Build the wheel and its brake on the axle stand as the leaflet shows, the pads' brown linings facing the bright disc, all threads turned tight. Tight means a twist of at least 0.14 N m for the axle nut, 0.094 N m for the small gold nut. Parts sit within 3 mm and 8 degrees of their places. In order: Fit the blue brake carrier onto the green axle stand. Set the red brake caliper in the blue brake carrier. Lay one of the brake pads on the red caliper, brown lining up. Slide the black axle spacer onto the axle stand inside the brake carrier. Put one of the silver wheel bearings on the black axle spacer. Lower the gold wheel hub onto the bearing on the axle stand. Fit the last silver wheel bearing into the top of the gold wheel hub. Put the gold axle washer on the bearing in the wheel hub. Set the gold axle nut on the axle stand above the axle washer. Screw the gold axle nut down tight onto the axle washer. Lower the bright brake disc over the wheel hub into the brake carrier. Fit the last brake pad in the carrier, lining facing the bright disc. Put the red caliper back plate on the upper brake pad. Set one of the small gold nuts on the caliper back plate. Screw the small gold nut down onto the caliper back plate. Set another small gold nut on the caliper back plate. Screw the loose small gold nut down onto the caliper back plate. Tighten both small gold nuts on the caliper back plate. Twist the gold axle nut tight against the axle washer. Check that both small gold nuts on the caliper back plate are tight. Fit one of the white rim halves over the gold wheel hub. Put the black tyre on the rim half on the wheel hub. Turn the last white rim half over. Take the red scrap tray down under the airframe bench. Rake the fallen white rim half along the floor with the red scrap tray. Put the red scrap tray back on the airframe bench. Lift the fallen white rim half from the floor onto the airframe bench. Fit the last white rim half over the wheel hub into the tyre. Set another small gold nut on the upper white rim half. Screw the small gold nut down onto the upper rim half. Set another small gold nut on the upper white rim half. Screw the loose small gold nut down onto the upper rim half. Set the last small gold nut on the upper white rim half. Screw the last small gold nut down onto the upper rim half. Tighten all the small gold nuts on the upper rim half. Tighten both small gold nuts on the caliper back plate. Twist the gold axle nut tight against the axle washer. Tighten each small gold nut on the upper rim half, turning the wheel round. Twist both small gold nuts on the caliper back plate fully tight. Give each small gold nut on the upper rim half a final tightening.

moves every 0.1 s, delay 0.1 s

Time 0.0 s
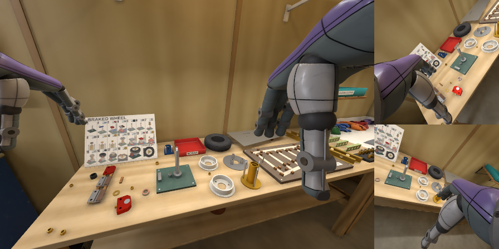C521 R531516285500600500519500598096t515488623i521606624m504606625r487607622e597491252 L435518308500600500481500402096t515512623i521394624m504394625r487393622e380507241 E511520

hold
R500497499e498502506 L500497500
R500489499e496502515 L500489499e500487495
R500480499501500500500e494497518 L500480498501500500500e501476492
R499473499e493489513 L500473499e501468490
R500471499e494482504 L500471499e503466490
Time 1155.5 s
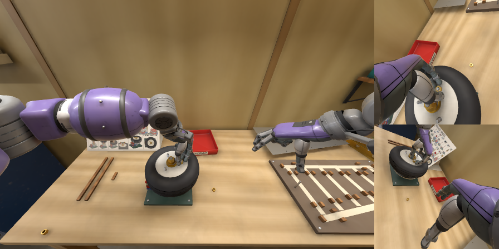C535 R568568314500600500429500571096t515488623i523606624m506606625r490540566e619558245 L497586327488597477455474414017t515469625i524438625m506437625r490460566e418527295 E500534

L499502501500465500500
L499502500i500497501
L499502500500498500500e501497500
hold
Li501496501
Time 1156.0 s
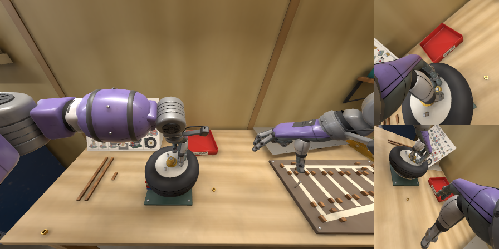C535 R568568314500600500429500571096t515488623i523606624m506606625r490540566e619558245 L497587328499597475494475403016t515469625i523440625m506437625r490460566e422527297 E500534

Lt500496500i501500501m500502501
L500502499499502500500t500494500i501503501m500504501
L500502499499503500500t500494500i500503501m500505500
L501502499499504500500i500505500m500506500
L501502499499506500500t500500499i500505500m500506500
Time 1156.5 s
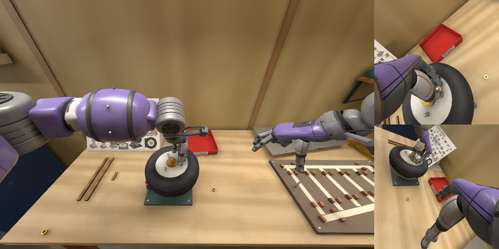C535 R568568314500600500429500571096t515488623i523606624m506606625r490540566e619558245 L497587328498597475492475404008t515465625i524443626m506442626r490460566e422526297 E500534

L501502499499509500500t500496499i500501500m500501499
L501502499499515500500t501489497i499502499m500502498r500500499
L501502498499532500500t501483495i499503498m500504497r500500497
L501502498499549500500t501482494i499506498m500506497
L501502499500557499500i499506497m500508496r500500497e491504496
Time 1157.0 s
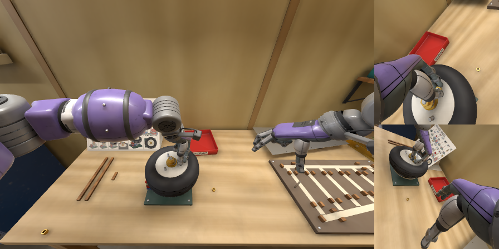C535 R568568314500600500429500571096t515488623i523606624m506606625r490540566e619558245 L497587327489597477460474412005t516463625i524445625m506442626r490460564e420527296 E500534

L501502499500560499500t500487495r500500497
L501502499500561499500t499491497i499503498m499507497
L500502499500559500500i499503499r500499497
L500502499500560500500
L500502499499560499500t498494498i499503499m500505497r500499499e518509508
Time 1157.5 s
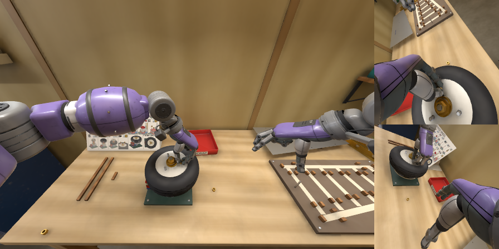C535 R568568314500600500429500571096t515488623i523606624m506606625r490540566e619558245 L497586327474596498404473491004t517462624i524445625m506442626r490459559e419530296 E500534

L500502500499561499500
L500502500499556499500
L500502500500536499500
hold
Lt496494498m500504499r500500501
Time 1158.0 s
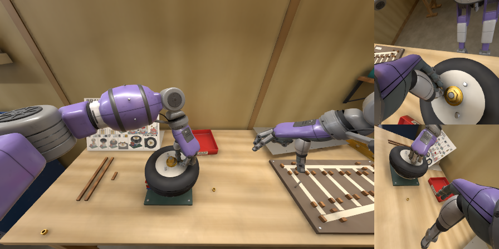C535 R568567314500600500429500571096t515488623i523606624m506606625r490540566e619558245 L496586327481597518430474566004t517463624i524444625m506443625r490459559e428534299 E500534

hold
Lt497495499i499503499m500503499
Lt500498500i500501500m500501500
Lt501500500i500499500m500499500r500500499
Lt501501500i500499500m500498500
Lt500501500i500498500m500497500
Lt500502500i500497500m500497500
Lt500505499i500493500m500495500r500500501
Lt499505499i500492500r500501504
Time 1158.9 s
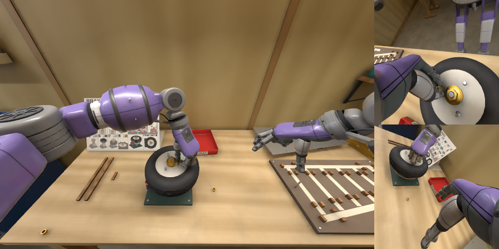C535 R568568314500600500429500571096t515488623i523606624m506606625r490540566e620558245 L496586327481597518430474566009t517466625i524443625m506440625r490459559e429534300 E500534

Li500492501r500501505
Li500493501r500501505
Lt499500501i500493502m500498501
Lr500500502
Lt499500500i500493502
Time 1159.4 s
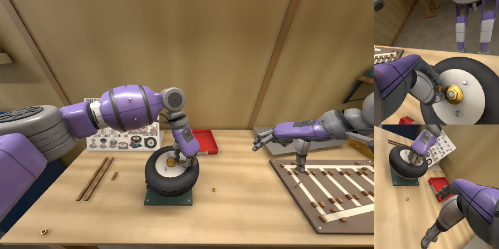C535 R568567314500600500429500571096t515488623i523606624m506606625r490540566e620558245 L496586327481597518430474566019t516470624i523438624m506437625r490460565e429534299 E500534

hold
Li501493502
L501501500t500503500i501490501m501495500
L501492500i501489501m501494500
L501482500t500503500i501489501e500488500
L498474499500496499500i501498501m500499500
L494473499500490498500i500504500m499502500
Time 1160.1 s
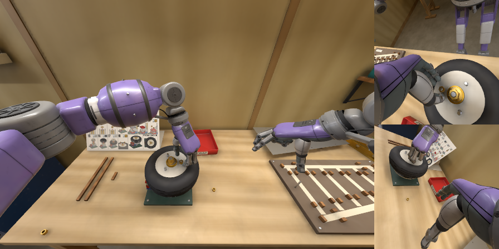C535 R568568314500600500429500571096t515488623i523606624m506606625r490540566e619558245 L496581327481597518430474566030t515473624i524426626m507431625r490460566e429532299 E500534

L491480498500485497500i500506499
L490487498500482497500
L489493497500481497500
L489495497500481497500
L489497497501481497500e477496488
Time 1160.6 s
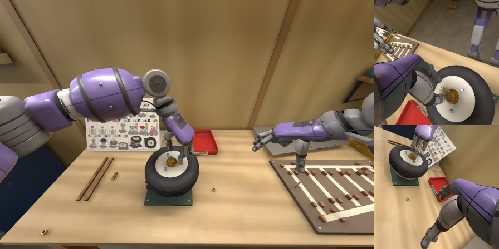C535 R568568314500600500429500571096t515488623i523606624m506606625r490540566e619558245 L492573326481597513412478543027t515474624i524432625m506433625r490460566e420528296 E500534

L488497498501481497500e479495488
L488497497500482497500
L489496497500481496500
L489497497501481497500
L489497497501481497500
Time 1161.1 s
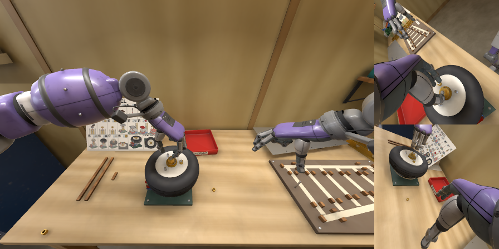C535 R568568314500600500429500571096t515488623i523606624m506606625r490540566e619558245 L486572324484598508402483510027t515474624i524432625m506433625r490460566e409527289 E500534

L489497497500481497500
L488497497500481497500
L488497497501482497500
L489497497501481497500e485495485
L489496497500481497500
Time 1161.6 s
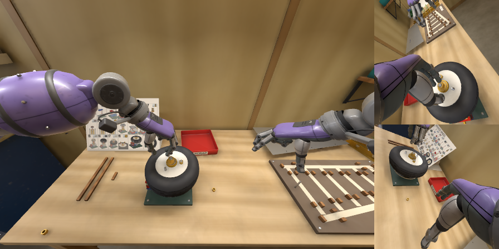C535 R568568314500600500429500571096t515488623i523606624m506606625r490540566e619558245 L480570322487599504404488476027t515474624i524432625m506433625r490460566e399526282 E500534

L489496498500481497500
L488498497500482497500
L488497497501481497500
L489496497501481497500
L489496497500481497500
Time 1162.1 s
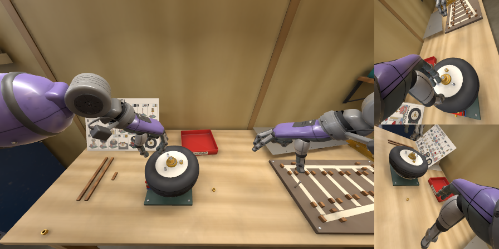C535 R568568314500600500429500571096t515488623i523606624m506606625r490540566e619558245 L474568321492600501417494445027t515474624i524432625m506433625r490460566e392525274 E500534

L488497497500481497500
L488497497501481497500
L489497496501481497500
L489497496500481497500
L489497497500482497500e494496490
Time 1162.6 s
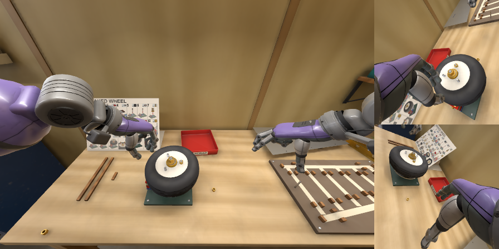C535 R568568314500600500429500571096t515488623i523606624m506606625r490540566e619558245 L468567319497600500440498420027t515474624i524432625m506433625r490460566e387525268 E500534

L489497498500483497500
L494498498500490498500
hold
L500500500
hold
hold
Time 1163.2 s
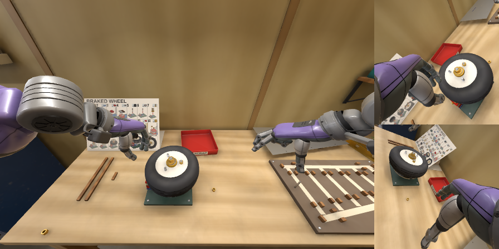C535 R568568314500600500429500571096t515488623i523606624m506606625r490540566e619558245 L465566318501600500457500410027t515474624i524432625m506433625r490460566e385524264 E500534

Le501508502
Le502516504
Le503521505
Le503524505
Le504525505
